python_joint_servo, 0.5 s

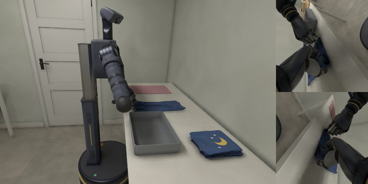R joints 22 47 -96 130 -23 -51 13, 257 -51 28, 54 -4 -84, 8 100 0, 21, tips 15 22 125, 16 72 126, 6 44 75, -10 40 66, -21 39 60. L joints 19 55 -93 132 -25 -45 14, 257 94 29, 54 5 -84, -10 100 0, 21, tips 15 -22 124, 16 -72 125, 6 -43 74, -10 -40 66, -22 -39 60. Torso joints 783. Base. Camera 135 -1159 592, 12 93 -35, 99 -12 4
right.servo_j([0.386, 0.820, -1.673, 2.274, -0.393, -0.883, 0.219])
right.gripper.move(0.021)
right.move_thumb(0.015, 0.022, 0.125)
right.move_index(0.016, 0.072, 0.126)
right.move_middle(0.006, 0.044, 0.075)
right.move_ring(-0.010, 0.040, 0.066)
right.move_little(-0.021, 0.039, 0.060)
left.servo_j([0.336, 0.968, -1.624, 2.308, -0.432, -0.778, 0.246])
left.gripper.move(0.021)
left.move_thumb(0.015, -0.022, 0.124)
left.move_index(0.016, -0.072, 0.125)
left.move_middle(0.006, -0.043, 0.074)
left.move_ring(-0.010, -0.040, 0.066)
left.move_little(-0.022, -0.039, 0.060)
torso.move(0.783)
base.move(0.000, 0.000, 0.000)

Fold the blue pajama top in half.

right.servo_j([0.372, 0.812, -1.669, 2.235, -0.413, -0.854, 0.234])
right.move_index(0.015, 0.072, 0.125)
right.move_middle(0.006, 0.044, 0.074)
left.servo_j([0.318, 0.955, -1.618, 2.267, -0.457, -0.754, 0.264])
left.move_thumb(0.015, -0.022, 0.125)
left.move_index(0.015, -0.072, 0.125)
left.move_middle(0.007, -0.043, 0.074)
left.move_ring(-0.010, -0.040, 0.067)
left.move_little(-0.021, -0.039, 0.060)
